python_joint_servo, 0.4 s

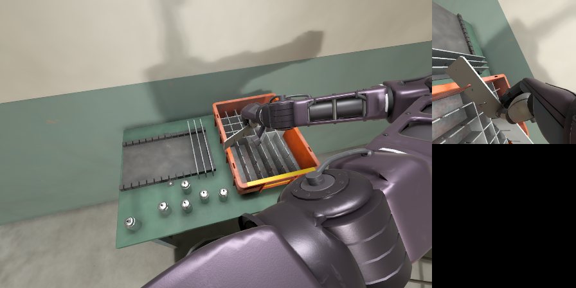R joints 36 96 -66 135 23 -50 61, 375 -354 192, 10 -26 -96, 99 9 8, 0, tips 13 34 104, 20 45 105, 6 46 105, -9 36 47, -18 35 43. Torso joints 771. Base. Head -33 56. Camera 109 -42 660, 47 -30 -83, -55 -84 0
arm.servo_j([0.635, 1.674, -1.151, 2.357, 0.400, -0.880, 1.070])
arm.gripper.move(0.000)
arm.move_thumb(0.013, 0.034, 0.104)
arm.move_index(0.020, 0.045, 0.105)
arm.move_middle(0.006, 0.046, 0.105)
arm.move_ring(-0.009, 0.036, 0.047)
arm.move_little(-0.018, 0.035, 0.043)
torso.move(0.771)
base.move(0.000, 0.000, 0.000)
head.move(-0.579, 0.976)

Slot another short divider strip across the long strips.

arm.servo_j([0.625, 1.755, -1.210, 2.363, 0.317, -0.938, 1.299])
arm.move_thumb(0.013, 0.044, 0.101)
arm.move_index(0.019, 0.041, 0.104)
arm.move_middle(0.005, 0.043, 0.104)
arm.move_ring(-0.009, 0.035, 0.048)
head.move(-0.576, 0.976)
